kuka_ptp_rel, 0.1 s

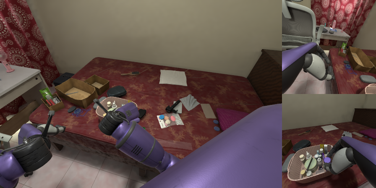R joints 18 3 -33 113 -41 -104 111, 739 -232 146, 57 8 -82, 14 -99 0, 14, tips 27 53 217, 28 109 219, 12 79 110, -18 75 98, -39 74 89. L joints 62 36 -84 122 4 -95 150, 773 155 226, 58 -41 -70, -58 -81 0, 3, tips 29 -61 196, 31 -104 198, 11 -76 129, -17 -71 115, -37 -68 104. Torso joints 365. Camera 141 -42 860, 66 -38 -65, -49 -87 1

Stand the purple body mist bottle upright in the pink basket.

R: PTP_REL {A1 -0.30, A2 0.02, A3 0.00, A4 -0.31, A5 -0.06, A6 0.47, A7 0.36}
R: GRIP(0.0)
L: GRIP(2.1)
